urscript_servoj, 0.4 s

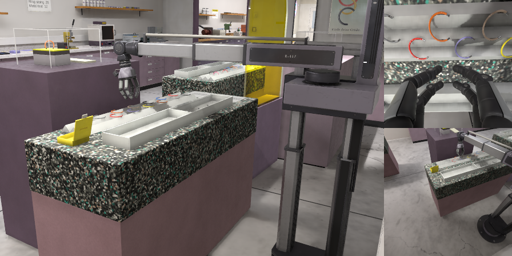R joints 79 220 270 2 -101 101, 229 -907 978, 0 19 -98, -100 0 0, 19, tips 18 -18 147, 18 17 147, -18 17 147, -18 -17 147. Torso joints 889. Camera 1700 317 1362, -83 -48 -28, -51 86 1
servoj([1.3866, 0.220, 0.270, 0.0384, -1.7554, 1.7577])
rq_move(217)
set_thumb([0.018, -0.018, 0.147])
set_index([0.018, 0.017, 0.147])
set_middle([-0.018, 0.017, 0.147])
set_ring([-0.018, -0.017, 0.147])
set_torso([0.889])

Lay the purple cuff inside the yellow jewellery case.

servoj([1.4190, 0.249, 0.299, 0.0576, -1.9370, 1.7323])
